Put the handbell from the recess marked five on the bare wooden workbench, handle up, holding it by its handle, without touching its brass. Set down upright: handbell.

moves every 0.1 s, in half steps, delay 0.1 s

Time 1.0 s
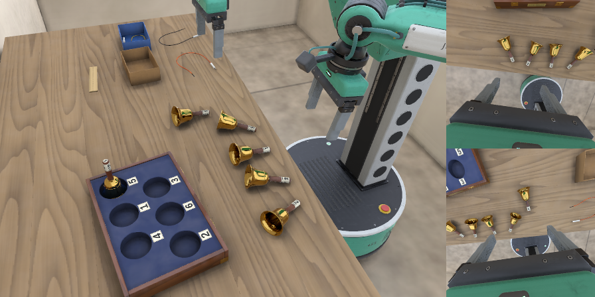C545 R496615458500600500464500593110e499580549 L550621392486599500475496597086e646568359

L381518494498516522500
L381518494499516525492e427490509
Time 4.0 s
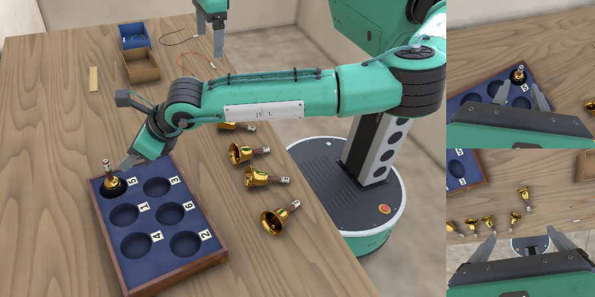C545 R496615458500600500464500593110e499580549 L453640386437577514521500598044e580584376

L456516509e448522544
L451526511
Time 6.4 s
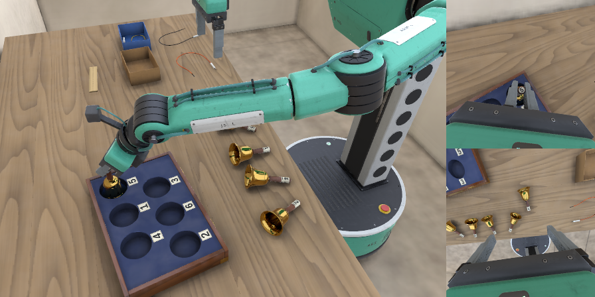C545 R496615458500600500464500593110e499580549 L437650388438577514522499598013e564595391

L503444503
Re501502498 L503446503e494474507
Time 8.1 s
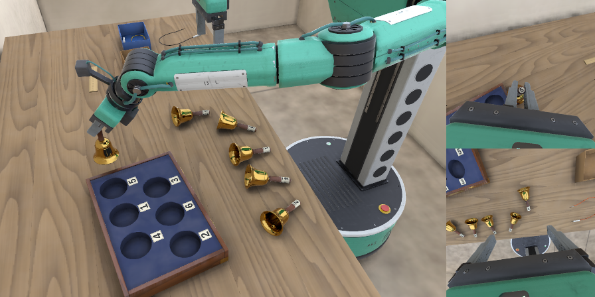C545 R496615458500600500464500593110e499580549 L431638407437577514522499598013e558585399

L486550556
L495562532
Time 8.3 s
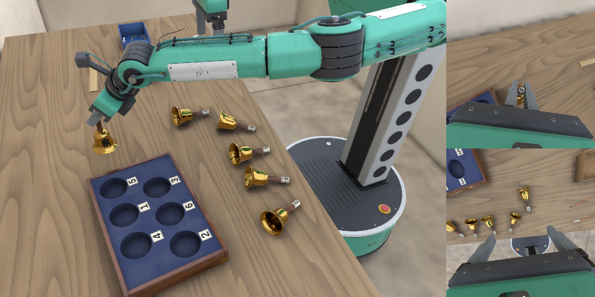C545 R496615458500600500464500593110e499580549 L427641418438577514522500598013e555586404

L500558515499500502500
L505546504
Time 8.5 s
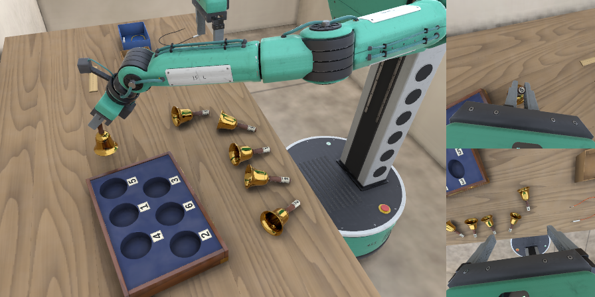C545 R496615458500600500464500593110e499580549 L426648422438577514521499598013e553590407

L505532504
L503518503
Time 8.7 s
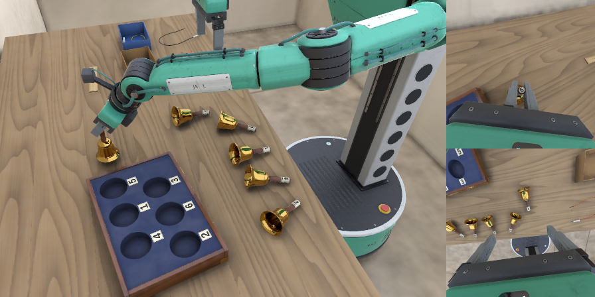C545 R496615458500600500464500593110e499580549 L426653422437577514522500598013e553594407

L503512503
L504506501
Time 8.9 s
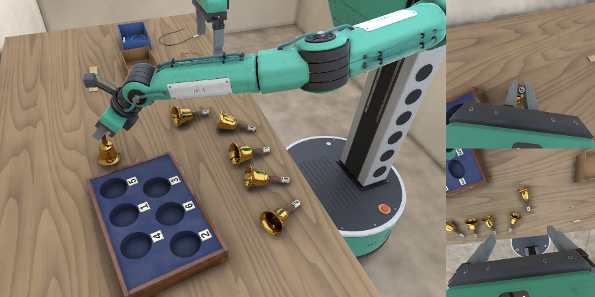C545 R496615458500600500464500593110e499580549 L426656422437577514522500598013e552595408

hold
hold
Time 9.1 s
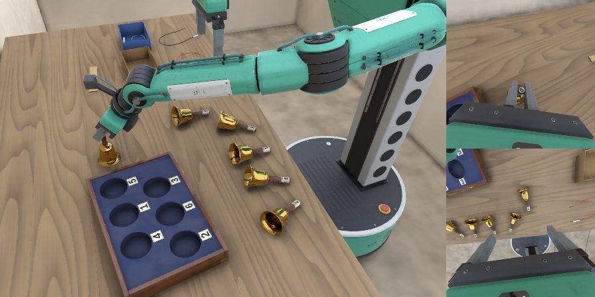C545 R496614458500600500464500593110e499580549 L426656422437576514521500598013e552596408

hold
L503502503498500499531
hold
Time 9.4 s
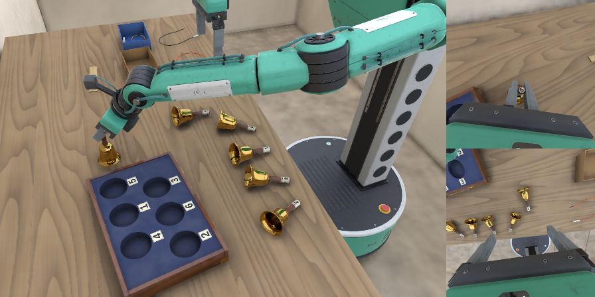C545 R496615458500600500464500593110e499580549 L426656422437576514521500598013e552596408

L504502501500500500500
hold
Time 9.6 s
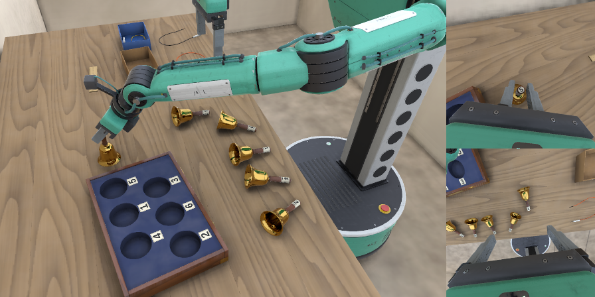C545 R496615458500600500464500593110e499580549 L426657422437577514521500598037e552596408

hold
hold
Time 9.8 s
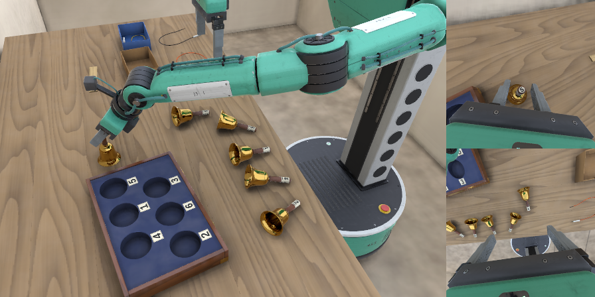C545 R496615458500600500464500593110e499580549 L426657422437577514521500598044e552596408

L506492502
L512484501
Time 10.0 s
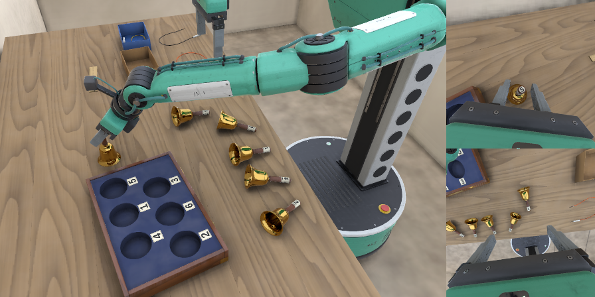C545 R496615458500600500464500593110e499580549 L426657422437576514521500598044e552596408

L524470496e510470478
L540454492e524454459
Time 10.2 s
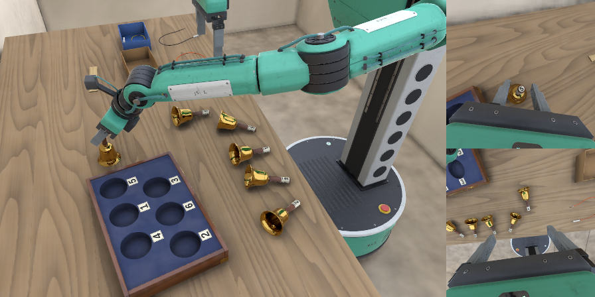C545 R496615458500600500464500593110e499580549 L427656422437576514521500598044e553595407

L555436488e534440445
L566422487
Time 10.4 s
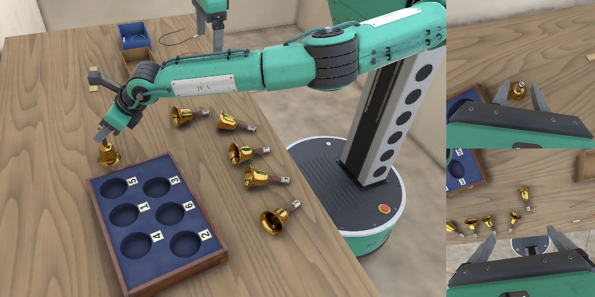C545 R496615458500600500464500593110e499580549 L429653421437576514521500598044e556590402

L566420487
L557430489
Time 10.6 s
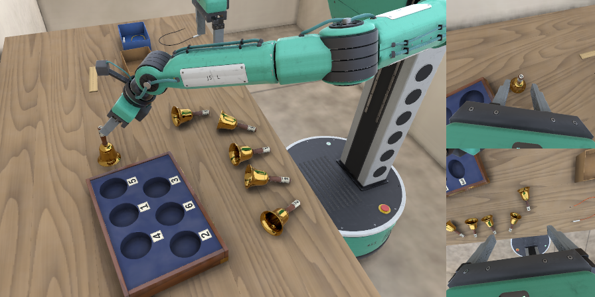C545 R496614458500600500464500593110e499580549 L436644420437576514521500598044e561582395

L544446491
L530464496
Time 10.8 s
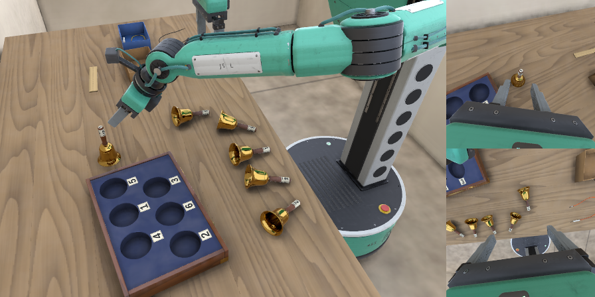C545 R496614458500600500464500593110e499580549 L443637419437576514521500598044e566576390

L517480499
L508490502
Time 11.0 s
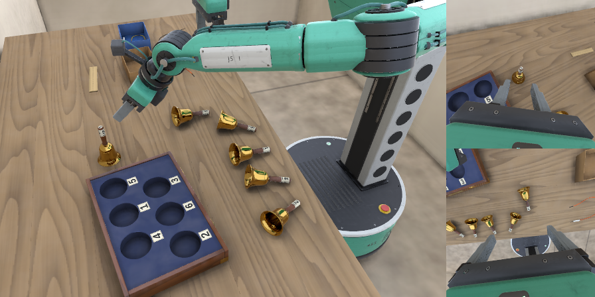C545 R496615458500600500464500593110e499580549 L446633418437576514521500598044e569573387

hold
hold
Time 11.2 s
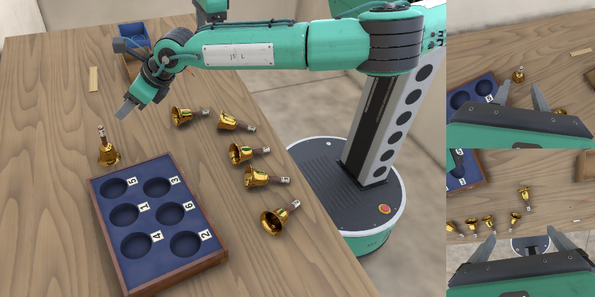C545 R496615458500600500464500593110e499580549 L446632418437576514521500598044e570572387

hold
hold
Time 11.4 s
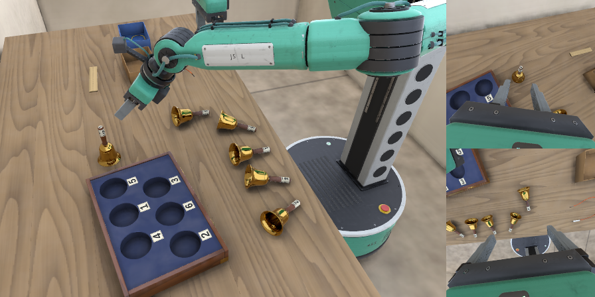C545 R496615458500600500464500593110e499580549 L447632418437576514521500598044e570573387

hold
hold
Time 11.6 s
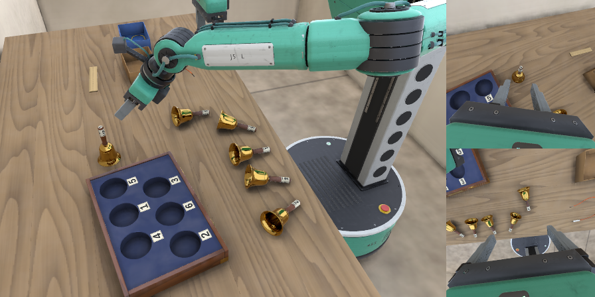C545 R496615458500600500464500593110e499580549 L447632418437576514521500598044e570573387

hold
hold
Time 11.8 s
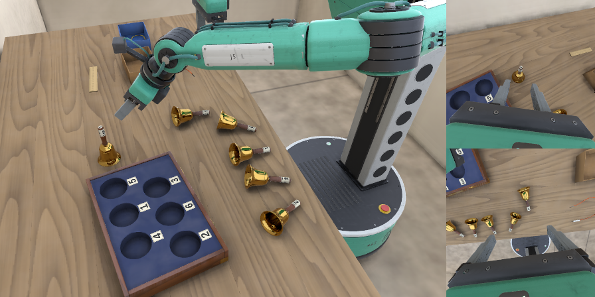C545 R496615458500600500464500593110e499580549 L447632418437576514521500598044e570573387

hold
hold
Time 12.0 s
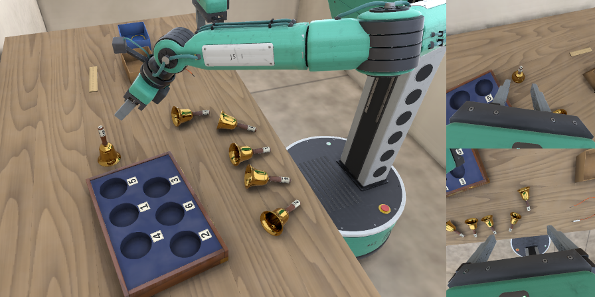C545 R496615458500600500464500593110e499580549 L447632418437576514521500598044e570573387

done
